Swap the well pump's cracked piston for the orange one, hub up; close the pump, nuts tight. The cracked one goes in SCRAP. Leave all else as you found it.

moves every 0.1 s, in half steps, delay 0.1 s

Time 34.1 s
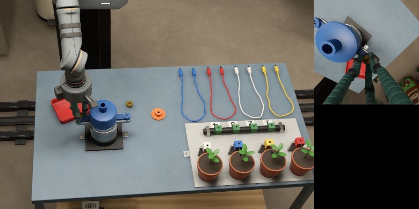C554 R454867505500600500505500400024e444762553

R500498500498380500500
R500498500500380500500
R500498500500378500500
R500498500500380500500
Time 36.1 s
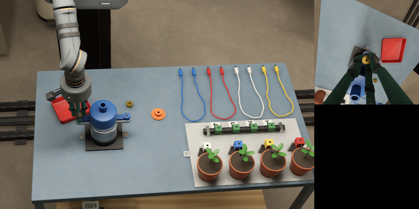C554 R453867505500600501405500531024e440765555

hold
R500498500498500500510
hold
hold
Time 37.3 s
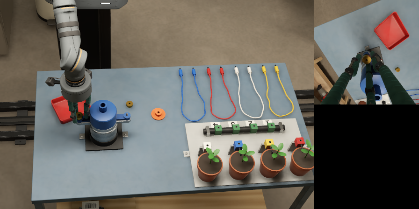C554 R454866505500600500458500591035e441764555

R500500500500610500500
R498500500500608498500
R500500500500610498500
R502500502500610500500
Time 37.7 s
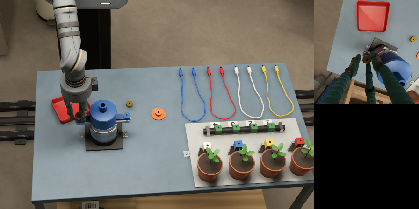C554 R453867505500600500538500592035e441764555

R502500500500610500500
R500500500500608500500
R498500500500610498500
R500500500500608498500
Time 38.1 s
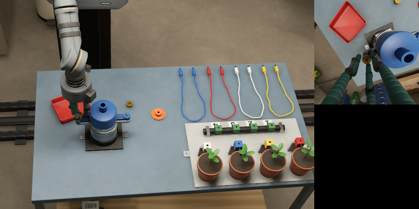C554 R454867505500600500594500535035e442763554

R500498500500608500500
R502500500500610500500
R500500500500610500500
R500500500500610500500
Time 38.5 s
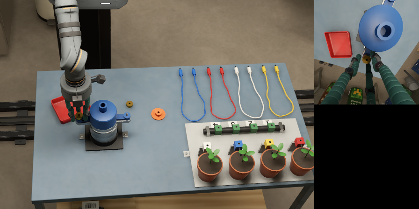C554 R454866505500600500594500465035e443762554

R500500500500608500500
R500500500500610498500
R500500500500608498500
R498500500500584500484
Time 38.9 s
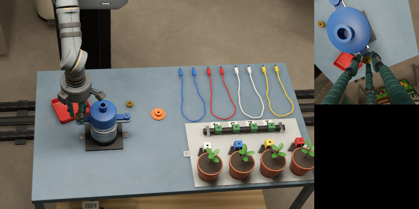C554 R454867505500600500529500404035e444761554

R500500500500542500500
hold
hold
hold
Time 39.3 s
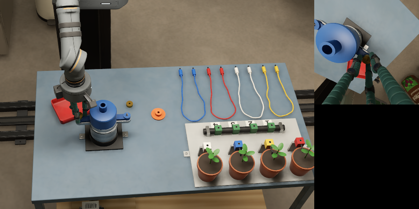C554 R454867505500600500490500400026e445761554

hold
hold
R498500500500500502492
R498500500500474502500
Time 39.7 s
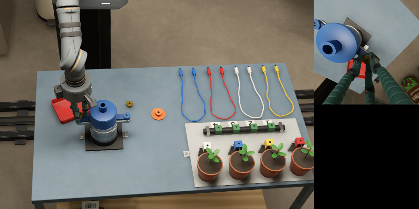C554 R454867505500600500491500400025e445761554

R498500500500426500500
R498500498500392500500e488508502
R498500498498380502500
R498500498498378500500
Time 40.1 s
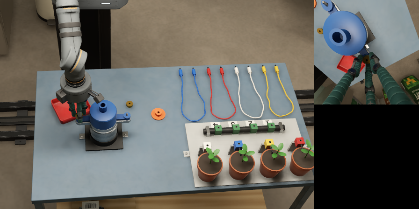C554 R454867505500600500536500407025e444762554

R500500498498378500500
R500500498498380502500
R500500498498380502500
R500500498498378500500
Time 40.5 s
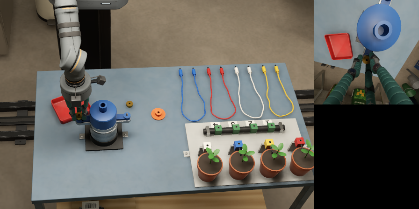C554 R454867505500600500596500470025e442763554

R500500498498380500500
R500500498498380500500
R500500498498380500500
R502500500498380500500
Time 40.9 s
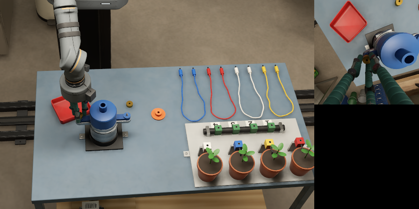C554 R453867505500600500588500547025e442763554

R502500500498378500500
R502500500498380500500
R500500500498378500500
R500500500498380500500
